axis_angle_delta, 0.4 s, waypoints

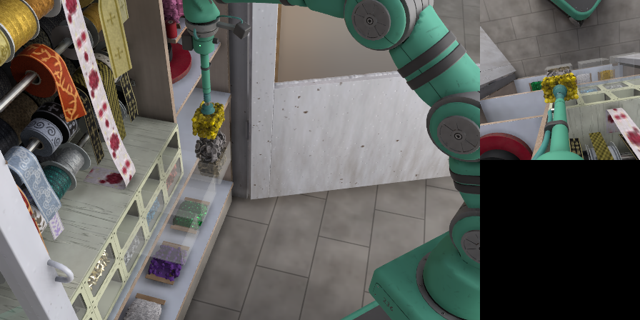R 294 -593 855, 0 0 -100, 71 71 0, 0. Camera 663 250 1566, -34 -64 -69, -88 48 -1

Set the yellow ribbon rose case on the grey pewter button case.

position: 0.1 0.0 -0.7
